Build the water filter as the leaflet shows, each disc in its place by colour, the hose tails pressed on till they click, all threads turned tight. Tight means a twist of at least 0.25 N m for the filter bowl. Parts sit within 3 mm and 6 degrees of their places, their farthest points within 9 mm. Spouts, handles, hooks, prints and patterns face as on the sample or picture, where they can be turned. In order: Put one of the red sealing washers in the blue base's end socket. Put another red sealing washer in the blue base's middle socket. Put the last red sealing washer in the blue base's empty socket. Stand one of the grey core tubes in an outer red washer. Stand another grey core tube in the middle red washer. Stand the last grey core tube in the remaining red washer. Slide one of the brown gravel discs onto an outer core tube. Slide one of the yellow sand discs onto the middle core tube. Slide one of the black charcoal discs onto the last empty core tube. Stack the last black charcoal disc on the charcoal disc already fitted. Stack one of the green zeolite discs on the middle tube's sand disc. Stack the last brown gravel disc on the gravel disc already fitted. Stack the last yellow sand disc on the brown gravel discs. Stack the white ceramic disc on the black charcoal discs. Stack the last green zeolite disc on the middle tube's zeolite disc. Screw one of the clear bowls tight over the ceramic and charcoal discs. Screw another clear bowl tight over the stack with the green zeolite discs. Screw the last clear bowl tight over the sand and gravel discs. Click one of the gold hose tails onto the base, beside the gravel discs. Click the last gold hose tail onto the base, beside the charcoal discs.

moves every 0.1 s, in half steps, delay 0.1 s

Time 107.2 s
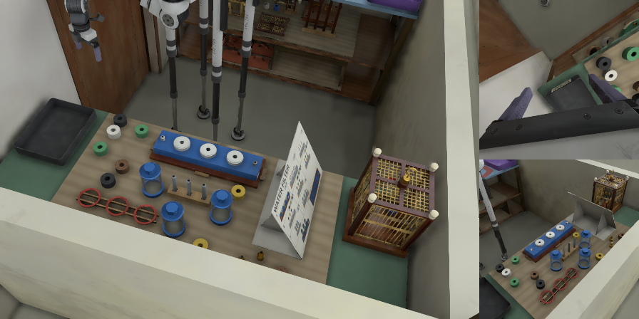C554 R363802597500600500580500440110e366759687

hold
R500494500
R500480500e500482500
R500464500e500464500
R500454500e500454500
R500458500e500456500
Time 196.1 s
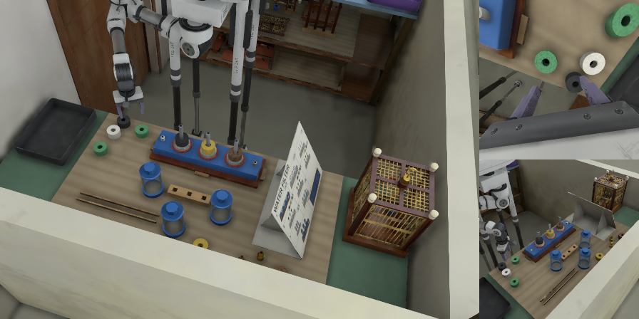C554 R406843550500600500405500468079e396768640

R442554533500516500500
R460542523500512500500
R478532513
R490516507500502500500
R497506502
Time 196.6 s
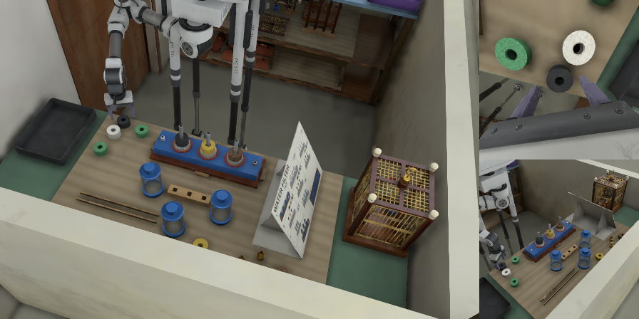C554 R397853556500600500403500477079e398773645

R500500500
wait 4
R502498499
hold
hold
hold
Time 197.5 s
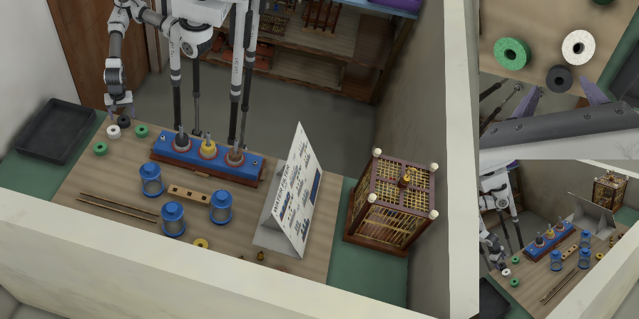C554 R397853555500600500403500477079e398773645

R499508498
R499518498
R499528498
R500530500
R500526500
R498518501
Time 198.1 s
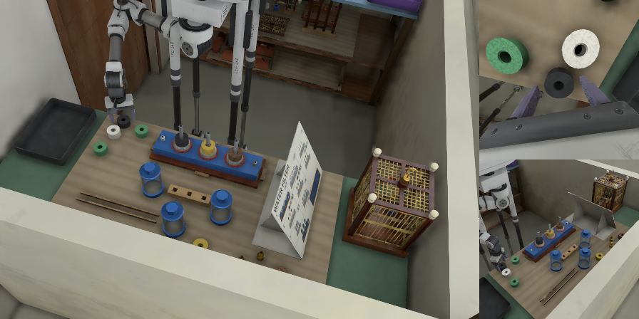C554 R397858555501600500403501477079e397776644

R500510500
R500504500
hold
R500500500500500500473
hold
hold
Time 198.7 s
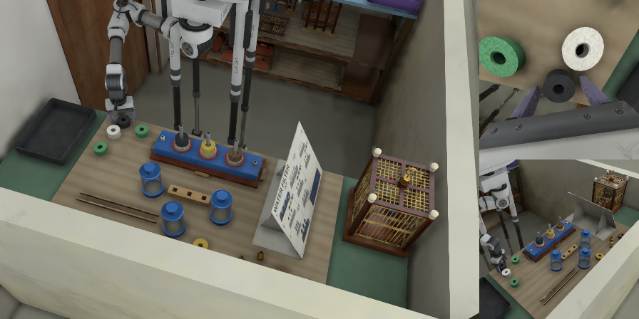C554 R397861555500600500403500477079e397777643

hold
hold
hold
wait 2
R503480498
R511458495500496500500
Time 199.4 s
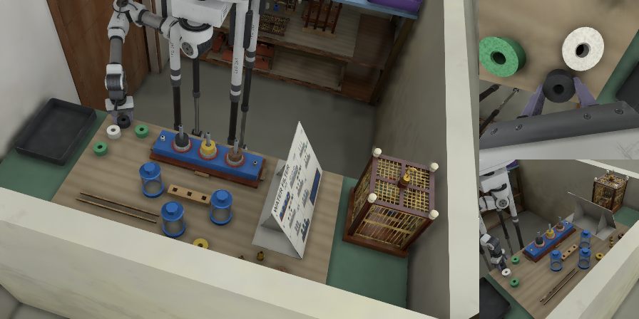C554 R397861555500600500403500477054e397777643

R535442483500492500500e496474491
R557436470500488500500e488476476
R574434459500484500500
R580438457500482500500
R581438456500482500500
